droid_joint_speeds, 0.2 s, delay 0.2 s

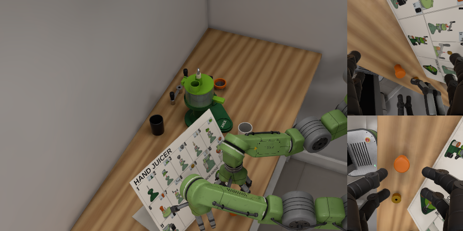R joints -33 0 71 43 118 150 157, 477 53 136, 1 0 -100, 99 -10 1, 50, tips 18 -33 146, 18 33 147, -18 33 147, -18 -33 146. L joints 6 6 74 35 143 148 -118, 574 160 187, 6 -36 -93, 48 -81 34, 126, tips 18 74 147, 18 -74 147, -18 -74 147, -18 74 147. Torso joints 758. Base. Camera 393 993 1572, 18 -65 -74, -98 -19 -8

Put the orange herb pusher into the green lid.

[0.00, 0.00, -0.15, 0.09, 0.10, -0.13, 0.10, 0.60, 0.000, 0.000, 0.000, 0.000, 0.000, 0.000, 0.000, 0.000, 0.000, 0.000, 0.000, 0.000, 0.00, -0.01, 0.01, 0.00, 0.00, 0.01, 0.00, 0.00, 0.000, 0.000, 0.000, 0.000, 0.000, 0.000, 0.000, 0.000, 0.000, 0.000, 0.000, 0.000, 0.000, 0.000, 0.000, 0.00]
